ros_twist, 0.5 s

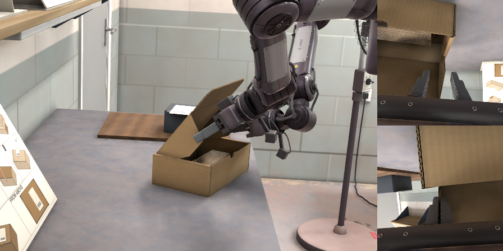R 496 -22 972, 95 -2 -31, 3 100 2, 2. L 469 197 1011, 79 1 -62, -3 100 -2, 40. Base. Camera -129 1478 1412, 43 -86 -26, -89 -46 5

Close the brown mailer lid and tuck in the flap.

right_twist: {linear: {x: -0.001, y: 0.000, z: 0.000}, angular: {x: 0.00, y: 0.00, z: 0.00}}
right_gripper: {position: 0.003}
left_twist: {linear: {x: -0.040, y: 0.070, z: 0.065}, angular: {x: 0.24, y: 0.19, z: -0.43}}
left_gripper: {position: 0.050}
cmd_vel: {linear: {x: 0.000, y: 0.000}, angular: {z: 0.000}}
